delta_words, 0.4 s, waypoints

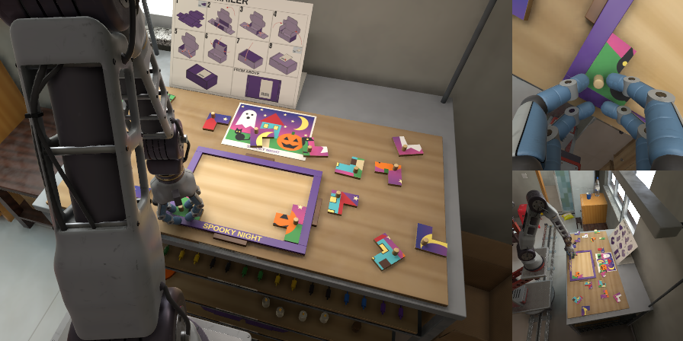R -181 756 482, -1 100 1, 94 0 34, 19, tips 19 -17 146, 18 18 146, -18 12 144, -18 -12 144. Base. Camera 1677, -1 78 63, 100 1 0

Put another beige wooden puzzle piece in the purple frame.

R right 0 tipaway 0 open 14t500492500i500506501m500512503r500488503 B500499500
